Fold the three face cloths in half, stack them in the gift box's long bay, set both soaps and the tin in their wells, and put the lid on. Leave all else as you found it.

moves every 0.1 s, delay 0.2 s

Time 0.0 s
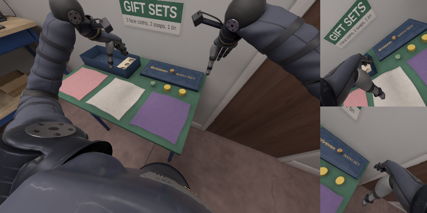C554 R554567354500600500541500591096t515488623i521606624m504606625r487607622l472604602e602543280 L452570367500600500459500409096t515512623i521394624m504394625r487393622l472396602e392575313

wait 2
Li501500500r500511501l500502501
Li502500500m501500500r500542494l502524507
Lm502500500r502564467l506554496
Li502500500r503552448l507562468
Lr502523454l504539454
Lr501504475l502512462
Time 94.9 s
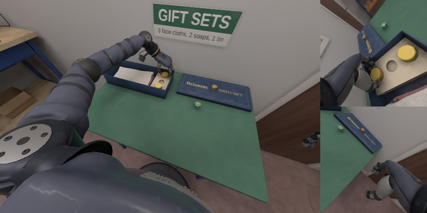C554 R616586266499600495516506599060t515509624i524584626m506584625r490541566l479539560e622561169 L508608392506598517405500531035t516479624i524429625m506430625r490458556l478459551e429565338

L500503500499500500500
Lt501483497i499508499m500507499
Lt500494499i500503499m500502499
Lt500501500i500499500m500499500
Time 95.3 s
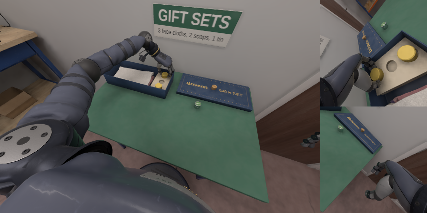C554 R616586266499600495516506599060t515509624i524584626m506584625r490541566l479539560e622561169 L508608392506598517405500531035t515479624i524429625m506430625r490458556l478459551e429565338

L500504500t500502500i500498500m500498500
Lt500503500i500496500m500497500
Lt500503500m500496500
Li500496500
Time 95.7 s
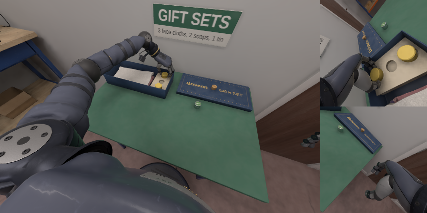C554 R616586266499600495516506599060t515509624i524584626m506584625r490541566l479539560e622561169 L508608392506598516405501531039t515482624i524427625m506429625r490458556l478459551e429565338

Lt500501500m500496500
Lm500496500
Li500496501
L502501499m500496501
L501494500m500495501
L501485500i500496500
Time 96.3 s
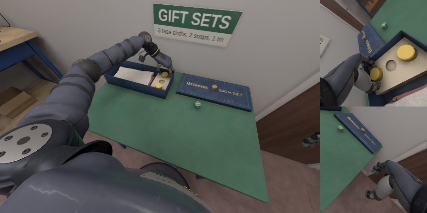C554 R616585266499600495516506599060t515509624i524584626m506584625r490541566l479539560e622561169 L508608392507598516405501531043t515484624i524426625m506427624r490458556l478459551e429565338

L502471499i500500499
L503463495i500502500r500501501l500501501e499482502
L513468483m500501500r500503503l500501504e498485501
L524480470t500499500i500501500r500502506l500501503e498491500
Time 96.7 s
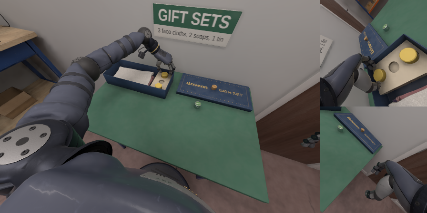C554 R616586266498600495516506599060t515509624i524584626m506584625r490541566l479539560e622561169 L508602391506599516405501531047t515484624i524422625m506422625r490458556l478459551e429563338

L532491462l501501506
L535497460r500500503
L535500459i500499500r500500502l501501504
L534501458500500500500r500500502l500500502
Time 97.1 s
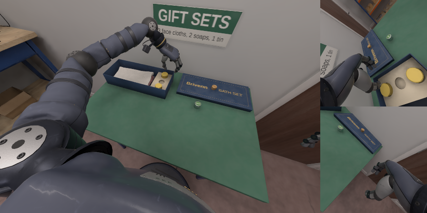C554 R616586266499600495516506599060t515509624i524584626m506584625r490541566l479539560e622561169 L517592380506598516405501531045t515483624i524424625m506423625r490460561l478460555e429558339

L535501458r500500502e516497504
L535500459r500500502l500500501e518496504
L535500459500500500500r500500502e522497504
L534502459e525496504
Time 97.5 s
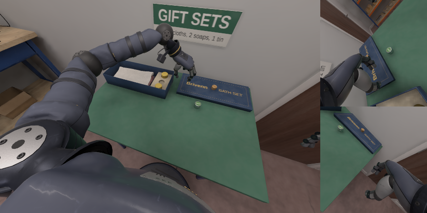C554 R616586266499600495516506599060t515509624i524584626m506584625r490541566l479539560e622561169 L530593365506598517405500531045t515483624i524423625m506423625r490460563l479461559e434558340

L531510463e523502502
L526521469e522507501
L516531480e513515499
L507538490e505520498
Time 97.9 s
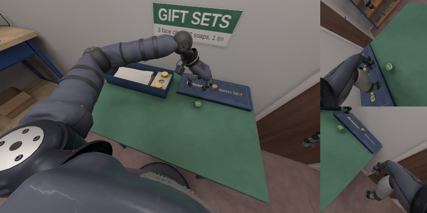C554 R616586266498600495516506599060t515509624i524584626m506584625r490541566l479539560e622561169 L547594345505598517405500531045t515483624i524423625m506423625r490460565l479461560e444557342

L502534497
L500526500
L500514500
hold
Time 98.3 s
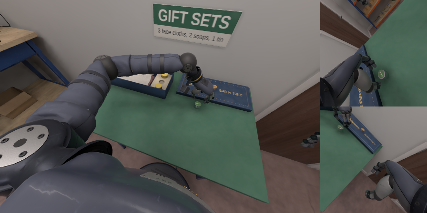C554 R616586266498600495516506599060t515509624i524584626m506584625r490541566l479539560e622561169 L551607339505599516405500531045t515483624i524423625m506423625r490460566l479461560e448564341

hold
hold
L500505499t500496500i500504500m500504500
L500511497t500488500i500511500m500512500
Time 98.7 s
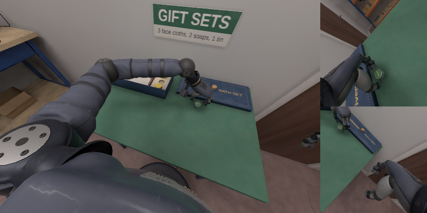C554 R616586266499600495516506599060t515509624i524584626m506584625r490541566l479539560e622561169 L552613339506598517405500531045t515483624i524423625m506423625r490460566l479461560e448566341

L500512497i500511500
L500510499t500498500i500501500m500501500
Lt501492498i499502499m500502498r500499499l500500498
Lt502484495i499506498m500506497r500500497l501500497
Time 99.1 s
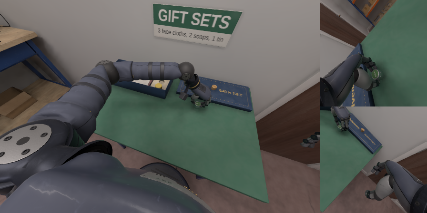C554 R616586266499600495516506599060t515509624i524584626m506584625r490541566l479539560e622561169 L552616339506598517405500531028t515475625i524432625m506433626r490460566l479461560e448568340

L500500500t502480495i499509498m500509497
L500500500t502483495i499509498m500509497r500500497l501499497
Lt501482495i498511498m500510497r500500497
Ll500500498
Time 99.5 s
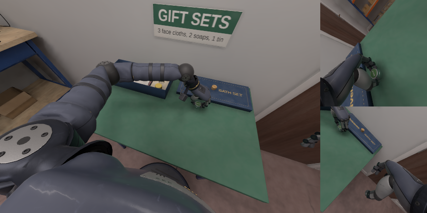C554 R616586266499600495516506599060t515509624i524584626m506584625r490541566l479539560e622561169 L552618339506598517405500531026t515473624i524431625m506432625r490460563l479461557e448569340

Lr500500497l500500498
L500498500
L500490501r500499497l500499498
L500479501
L500466501
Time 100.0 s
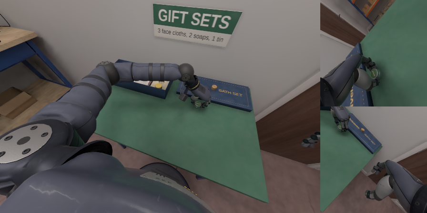C554 R616586266499600495516506599060t515509624i524584626m506584625r490541566l479539560e622561169 L552617339506598517405500531026t515473624i523431625m506432625r491460559l479460554e448569340

L499457501r499499498l500499498e501476504
L495454505
L489458510
L477472519r500498499
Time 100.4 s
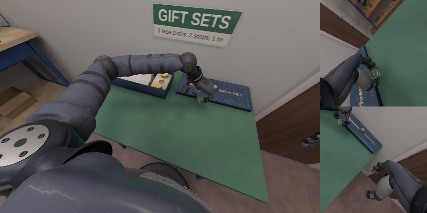C554 R616586266499600495516506599060t515509624i524584626m506584625r490541566l479539560e622561169 L552604339506598517405500531026t515473624i523431625m506432625r490459557l479459552e448562341

L466487527
L460496531
L459500532e467501494
L460500532e469499493
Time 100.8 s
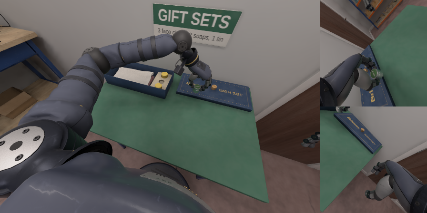C554 R616586266498600495516506599060t515509624i524584626m506584625r490541566l479539560e622561169 L542591347506598517405500531026t515473624i523431625m506432625r490457556l478458551e440557342

L460500532e474501493
L459500532e477501493
L459500532e479500493
L460500532e481499493
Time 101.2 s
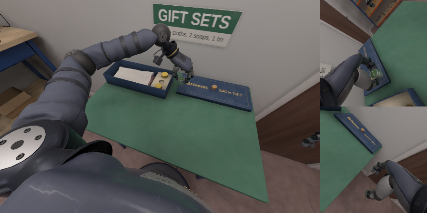C554 R616586266498600495516506599060t515509624i524584626m506584625r490541566l479539560e622561169 L525591361506598517405500531026t515473624i523431625m506432625r490457556l478458551e427557339

L462502530
L470511524
L479521516
L490523508
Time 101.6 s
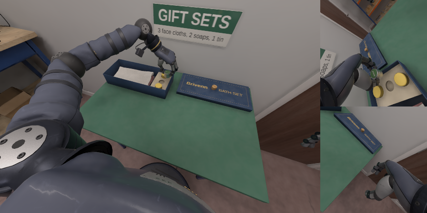C554 R616586266498600495516506599060t515509624i524584626m506584625r490541566l479539560e622561169 L510591373506598517405500531026t515473624i523431625m506432625r490457556l478458551e418558335

L497519503
L500511500
hold
hold
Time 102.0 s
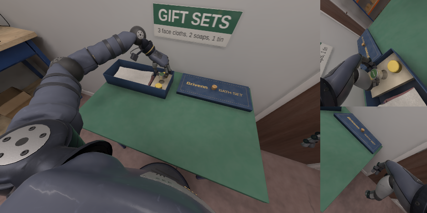C554 R616586266499600495516506599060t515509624i524584626m506584625r490541566l479539560e622561169 L502599379506598516405500531026t515473624i523431625m506432625r490457556l478458551e416561334

hold
L500505499
L501510498
L501511498
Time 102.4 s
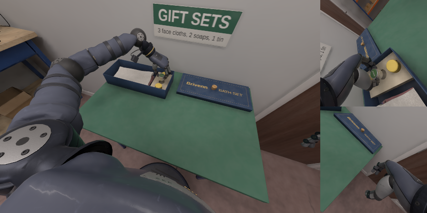C554 R616586266499600495516506599060t515509624i524584626m506584625r490541566l479539560e622561169 L502601379506598517405500531026t515473624i523431625m506432625r490457556l478458551e416562334

L500509499
L500508499
L500508500
L500508500
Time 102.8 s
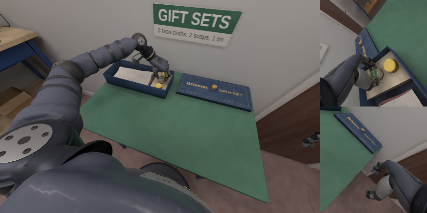C554 R616586266499600495516506599060t515509624i524584626m506584625r490541566l479539560e622561169 L502605378506598516405500531026t515473624i523431625m506432625r490457556l478458551e415563333

L500507500
hold
hold
Lt500491498i500505499m500504499
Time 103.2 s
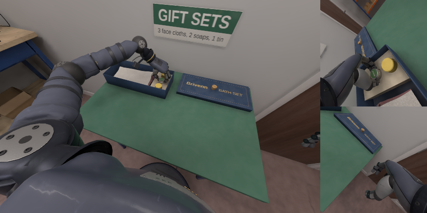C554 R616586266499600495516506599060t515509624i524584626m506584625r490541566l479539560e622561169 L502608378506598517405500531026t515473624i523432625m506433625r490457556l478458551e415565333

Lt500499500i501500500m500501500
L499503500t500501500i500498500m500498500
Lt500502500i500497500m500497500
Lt500503500i500495501m500496500
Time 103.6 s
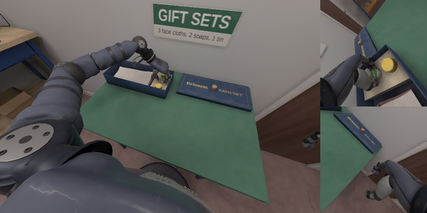C554 R616586266499600495516506599060t515509624i524584626m506584625r490541566l479539560e622561169 L502608378506598517405501531028t515475624i524432625m506432625r490457556l478458551e415565333

Lt500506500i500492501m500494500r500501502l500501501
Lt501506500i500491500m500494500r500504503l500502505
Li500489500m500496500r500501505l500501504
Li501490500r500501504l501502504
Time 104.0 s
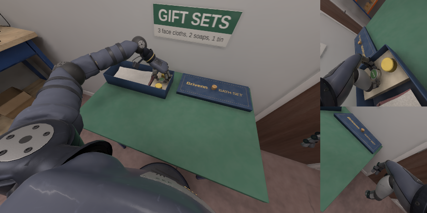C554 R616586266499600495516506599060t515509624i524584626m506584625r490541566l479539560e622561169 L502608378506598517405501531036t514479624i523430625m506427625r490457556l478459551e415565333

Lt500501500i501491501r500500507l501501504
Lr500501505l501501504
Lr500500504
L500498500i501495501
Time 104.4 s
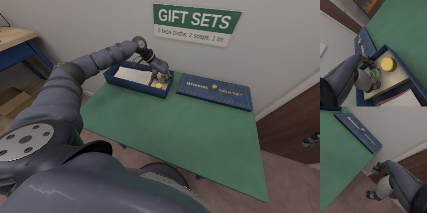C554 R616586266499600495516506599060t515509624i524584626m506584625r490541566l479539560e622561169 L502608378506598517405501531044t515482624i523423625m506424625r490459562l479461556e415565333

L500492500l500500501
L500479500500499500500i501500500e500490502
L501466500i500505500e501484503
L511464499499497500500e507485505
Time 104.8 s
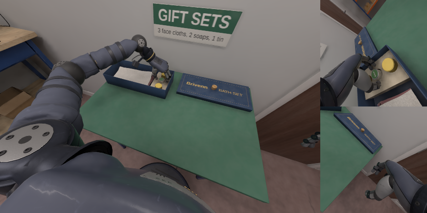C554 R616586266499600494516506599060t515509624i524584626m506584625r490541566l479539560e622561169 L502606378506598516405500531047t515483624i524418626m506424625r490459566l479461559e415564333

L528473497498492500500i499504500e517487509
L543485496497487500500
L551493495497485500500
L552498494497484500500
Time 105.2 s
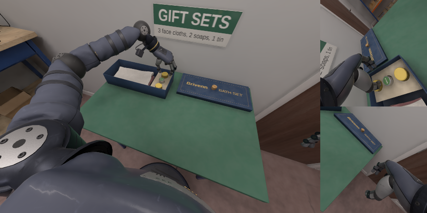C554 R616585266499600495516506599060t515509624i524584626m506584625r490541566l479539560e622561169 L510593378505599515403501523045t515483624i524423626m506424625r490459566l479461560e419558336

L552500494497484500500
L553501495497484499500
L553501495498484499500e543492507
L552500495498484500500
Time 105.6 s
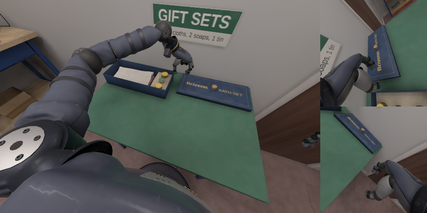C554 R616585266499600495516506599060t515509624i524584626m506584625r490541566l479539560e622561169 L529592375501599511400501502044t515483624i523423626m506424625r490459566l479461560e434556340

L552500495497484500500
L553500495497484499500
L553500495498484499500
L551504495498484499500
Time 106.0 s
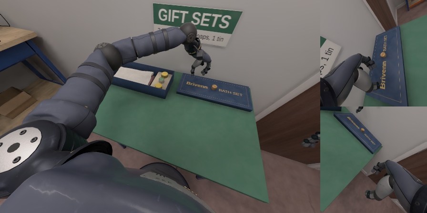C554 R616585266499600495516506599060t515509624i524584626m506584625r490541566l479539560e622561169 L555592372499600505403501475044t515483624i523423626m506424625r490459566l479461560e453553342

L548510495498485499500e550497488
L539519496498488500500e541502486
L526530498499492500500e530510489
L513536499500495500500
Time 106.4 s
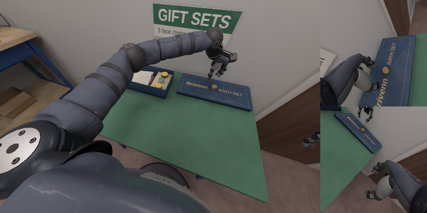C554 R616586266499600495516506599060t515509624i524584626m506584625r490541566l479539560e622561169 L577595370499600501411500454044t515483624i523423626m506424625r490459566l479461560e475552338

L503531501
L500519501500500499500
hold
hold
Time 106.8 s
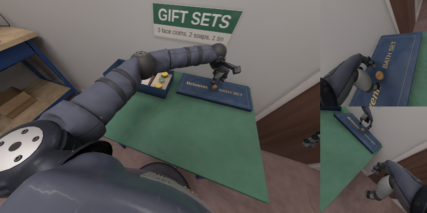C554 R616585266499600495516506599060t515509624i524584626m506584625r490541566l479539560e622561169 L582608369499600500414499449044t515483624i523423626m506424625r490459566l479461560e484557335

L500500500
hold
L500504499t500496500i500506500m500505500
L500509497
L500513497t500496500i500506500m500505500
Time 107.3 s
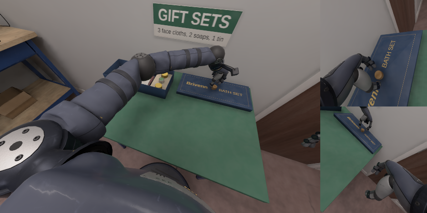C554 R616585266499600495516506599060t515509624i524584626m506584625r490541566l479539560e622561169 L582609370499600500414500449044t515483624i523423626m506424625r490459566l479461560e484558335

L500512499t500496500i500506500m500505500
L500508500t500496500i500506500m500505500
Li500506500m500505500
Lt500496500i500507499m500505500
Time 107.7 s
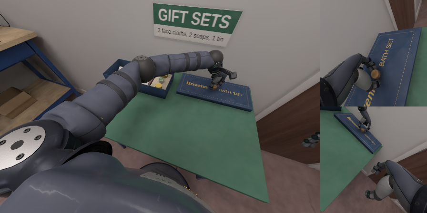C554 R616585266499600495516506599060t515509624i524584626m506584625r490541566l479539560e622561169 L582613369499600500414500449034t515479624i523431626m506430625r490459566l479461560e484560335

Lt500496500i500501499m500505500
Lt500496500m500505500
Lt500498499i500503499m500501499
Lt500493498i499507499m500503498r500500499l500499499
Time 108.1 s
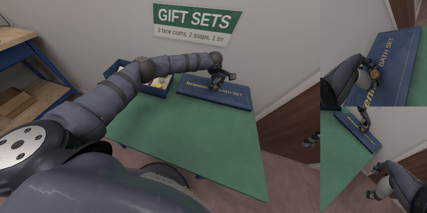C554 R616585266498600495516506599060t515509624i524584626m506584625r490541566l479539560e622561169 L582614369499600500414500449025t515475625i524435626m506436626r490459566l479461560e484561334

Lt500490498i499508499m500504498r500500497l501500497
hold
Lr500500497l501499497
Lm500504498r500500497l501499497
L500501500t501491498
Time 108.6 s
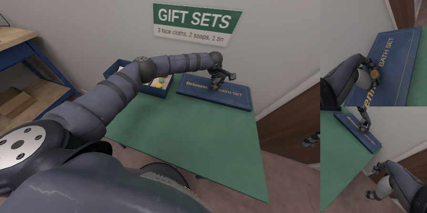C554 R616585266498600495516506599060t515509624i524584626m506584625r490541566l479539560e622561169 L582614369499600500414500449023t515474624i524436626m506436625r490459563l479461557e484561335

L500497500r500500497l500500498
L499490500
L500480501r500499497l500500498
L500471501t501489497i499507498m500505499l500499498
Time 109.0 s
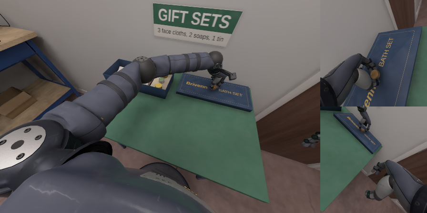C554 R616585266498600495516506599060t515509624i524584626m506584625r490541566l479539560e622561169 L582614369499600500414499449023t515474624i524436626m506436625r490459560l479460554e484561334

L500465500t501488497r499499498
L499464500t501487496i499508497m500505498r499499498l500499499e501479502
L494466502t501486496i499509497m500506497l500499499
L485469504r500499499
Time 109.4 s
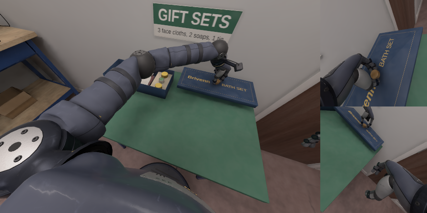C554 R616585266498600495516506599060t515509624i524584626m506584625r490541566l479539560e622560169 L582601369499600500414500449023t515474624i524436626m506436625r490458557l479459552e484556335

L473476506i498508498r500499499
L461488507t502486497
L454496508
L453499509e455499510
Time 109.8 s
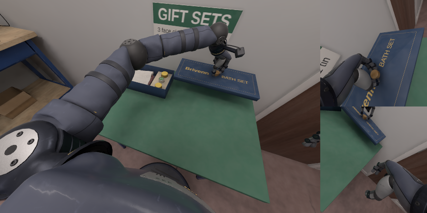C554 R616585266498600495516506599060t515509624i524584626m506584625r490541566l479539560e622560169 L573589371500600501414500449023t515474624i524437626m507437625r490457556l478458551e477548338

L453499509e454499506
L453499508e455502504
L453500507e457502500
L454498508
